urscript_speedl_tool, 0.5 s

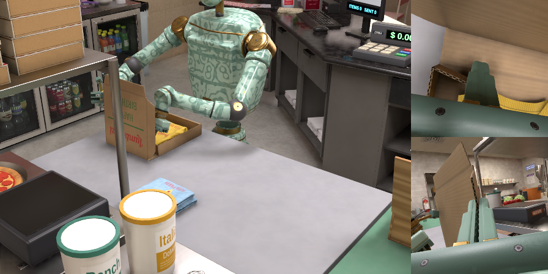R -435 752 1987, 20 -43 -88, -98 -5 -20, 2. L -245 916 1855, -36 90 -25, -76 -13 64, 0. Base. Camera 1810, -1 43 90, 100 1 0

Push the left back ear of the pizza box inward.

speedl(in_tool([0.000, 0.000, 0.000, 0.00, 0.00, 0.00]), a=5) # right
rq_move(251) # right
speedl(in_tool([-0.008, -0.001, -0.004, 0.00, 0.00, 0.00]), a=5) # left
rq_move(255) # left
set_base([0.000, 0.000, 0.000])
